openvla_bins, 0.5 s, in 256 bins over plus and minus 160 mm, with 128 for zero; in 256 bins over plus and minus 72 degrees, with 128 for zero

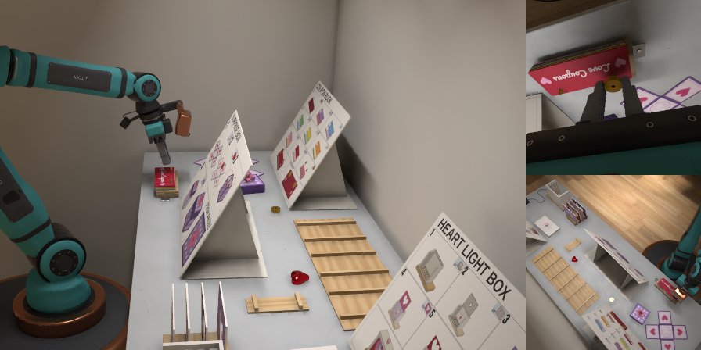R -285 -48 1928, 24 89 38, -12 -36 92, 24. Base. Camera 727, 3 -93 -36

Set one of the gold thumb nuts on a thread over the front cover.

136 130 133 127 128 127 28 128 128 128
